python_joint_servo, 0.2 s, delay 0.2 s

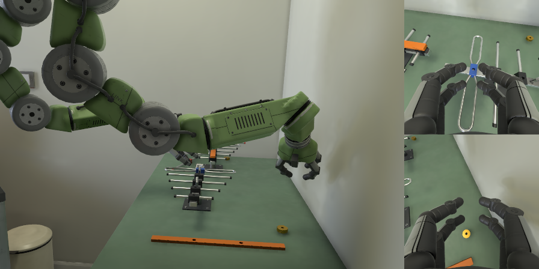R joints 30 -9 51 60 64 -90 61, 605 -333 176, 64 30 -70, 42 -91 0, 26, tips 18 -21 147, 18 21 147, -18 21 146, -18 -21 147. L joints -9 -34 52 78 42 -63 73, 530 37 135, 61 -45 -66, -59 -80 0, 20, tips 18 19 147, 18 -17 146, -18 -17 146, -18 18 146. Torso joints 803. Base. Camera -178 -788 444, 66 72 -20, 74 -67 4
right.servo_j([0.527, -0.154, 0.889, 1.055, 1.112, -1.579, 1.067])
right.gripper.move(0.026)
right.move_thumb(0.018, -0.021, 0.147)
right.move_index(0.018, 0.021, 0.147)
right.move_middle(-0.018, 0.021, 0.146)
right.move_ring(-0.018, -0.021, 0.147)
left.servo_j([-0.160, -0.594, 0.913, 1.367, 0.740, -1.100, 1.268])
left.gripper.move(0.020)
left.move_thumb(0.018, 0.019, 0.147)
left.move_index(0.018, -0.017, 0.146)
left.move_middle(-0.018, -0.017, 0.146)
left.move_ring(-0.018, 0.018, 0.146)
torso.move(0.803)
base.move(0.000, 0.000, 0.000)

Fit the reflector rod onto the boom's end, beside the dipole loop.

right.servo_j([0.526, -0.154, 0.889, 1.055, 1.111, -1.579, 1.067])
right.move_ring(-0.018, -0.021, 0.146)
left.servo_j([-0.141, -0.598, 0.893, 1.336, 0.434, -0.921, 1.554])
left.move_thumb(0.018, 0.018, 0.147)
left.move_index(0.018, -0.018, 0.147)
left.move_middle(-0.018, -0.018, 0.147)
left.move_ring(-0.018, 0.018, 0.147)
